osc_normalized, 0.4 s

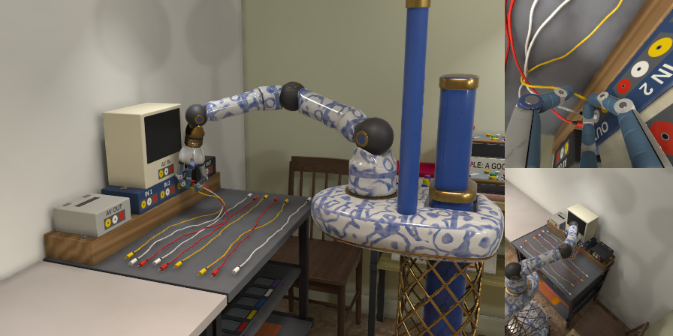R 679 23 106, 23 -9 -97, 97 1 23, 17, tips 0 -34 147, 7 3 145, -7 3 145. Base. Camera -211 1549 608, 38 -89 -25, -92 -39 -2

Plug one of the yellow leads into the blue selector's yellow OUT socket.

[0.000, 0.000, 0.000, 0.000, 0.000, 0.000, 0.64, 0.000, 0.000, 0.000, 0.038, 0.018, 0.018, -0.037, 0.020, 0.018, 0.000, 0.000, 0.000]
